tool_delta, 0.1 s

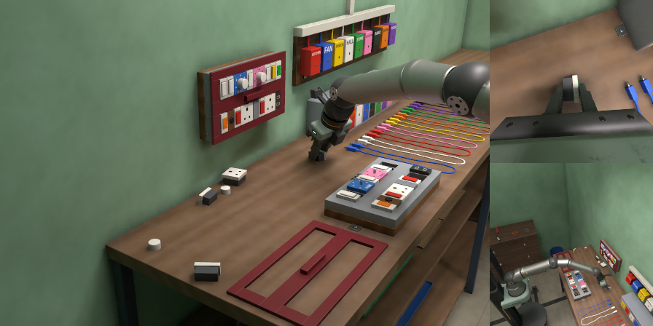R 196 525 1313, -19 88 44, 81 -11 58, 28. Base. Camera 546, 0 39 92, 100 1 0

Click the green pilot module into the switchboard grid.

R501500497500500500473 B500500500
